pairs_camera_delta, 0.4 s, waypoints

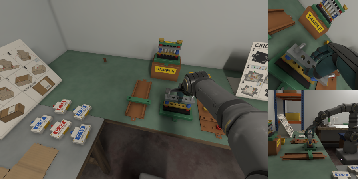R 213 42 607, 2 73 68, 26 -66 70, 27, tips 13 18 104, 18 57 105, 4 58 105. Base. Camera 1345, 0 -73 -69

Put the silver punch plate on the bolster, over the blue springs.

position x=+0 y=+2 z=+2 rotation rx=-0.1 ry=-0.2 rz=-0.3 grip=-15 thumb thumb_x=+3 thumb_y=+20 thumb_z=-5 index index_x=-1 index_y=-12 index_z=-4 middle middle_x=-1 middle_y=-8 middle_z=-3 | base forward=+0 left=+0 turn_left=+0.0
